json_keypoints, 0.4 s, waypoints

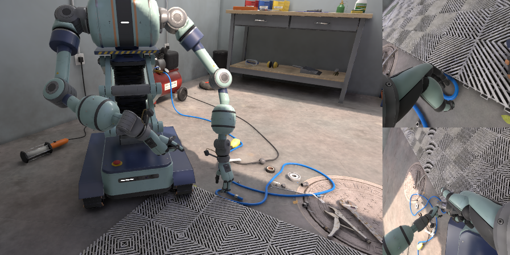R 405 137 375, -66 71 -24, 58 27 -77, 0, tips 64 96 80, 21 44 78, 5 40 70, -12 42 47. L 287 399 44, -32 -9 -94, -91 -25 33, 40, tips 15 -19 124, 24 -75 125, 7 -74 125, -10 -40 66. Camera 1337 -36 844, -89 23 -39, 24 97 3
{"right": {"points": [483.8, 51.0, 404.0, 399.2, 133.9, 382.6, 410.7, 139.3, 367.2], "thumb": [64.4, 95.7, 79.5], "index": [21.5, 44.4, 77.8], "middle": [4.9, 39.7, 69.9], "ring": [-12.1, 42.0, 46.7]}, "left": {"points": [325.4, 409.4, 157.3, 259.7, 391.3, 54.1, 314.4, 406.3, 34.1], "thumb": [14.6, -19.3, 124.3], "index": [23.7, -74.7, 125.2], "middle": [6.5, -74.4, 125.3], "ring": [-9.9, -40.0, 65.7]}}

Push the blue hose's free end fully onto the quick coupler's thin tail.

{"right": {"points": [484.4, 50.7, 403.9, 399.9, 133.7, 382.2, 411.4, 139.0, 366.8], "thumb": [63.9, 96.1, 80.1], "index": [21.6, 44.4, 73.2], "middle": [4.9, 41.2, 65.3], "ring": [-12.2, 43.2, 46.1]}, "left": {"points": [319.2, 407.9, 138.9, 253.5, 390.0, 35.6, 308.4, 405.1, 15.7], "thumb": [14.7, -19.1, 124.3], "index": [23.7, -74.8, 125.2], "ring": [-9.9, -40.2, 65.3]}}
